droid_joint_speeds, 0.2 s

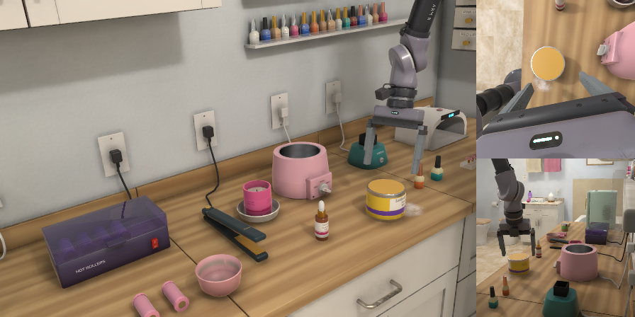R joints 79 52 110 32 29 -141, 177 -400 113, 26 8 -96, 29 -96 0, 110. Torso joints 272. Camera 1016 261 553, -48 -80 -36, -84 54 -8

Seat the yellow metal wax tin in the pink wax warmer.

[-0.20, -0.24, 0.14, -0.07, 0.14, -0.04, 0.00, 0.000]
